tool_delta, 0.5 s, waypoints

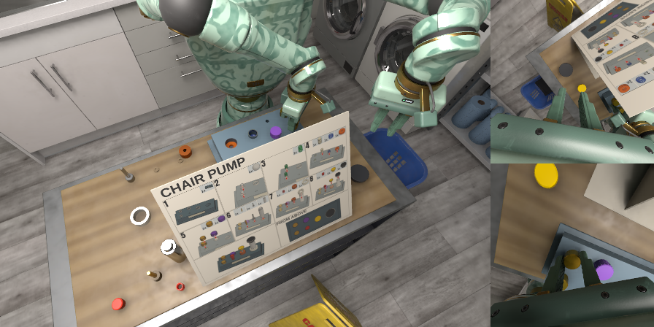R 125 647 494, 0 100 0, -48 0 -87, 27. L 279 473 346, -1 100 0, -93 -1 36, 24. Base. Camera 729, -3 87 49, 100 3 0

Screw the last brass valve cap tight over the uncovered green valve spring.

R500500499499500628495 L501500500501500500500 B500500500
